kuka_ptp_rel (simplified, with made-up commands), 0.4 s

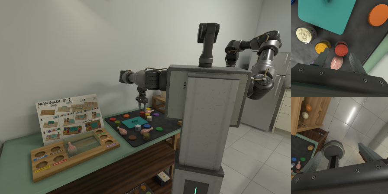R joints 133 25 -129 88 -74 39 145, 561 -279 1178, 0 0 -100, 0 -100 0, 110. L joints 82 48 -97 76 -74 -2 85, 561 434 859, 2 -2 -100, 54 84 0, 62. Torso joints 764. Base. Camera -735 135 1402, 93 19 -30, 21 -98 3

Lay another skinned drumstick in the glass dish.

R: PTP_REL {A1 0.14, A2 -0.05, A3 0.15, A4 0.22, A5 -0.08, A6 0.00, A7 0.25}
L: PTP_REL {A1 2.52, A2 -10.63, A3 -6.97, A4 -15.73, A5 1.64, A6 7.16, A7 -9.83}
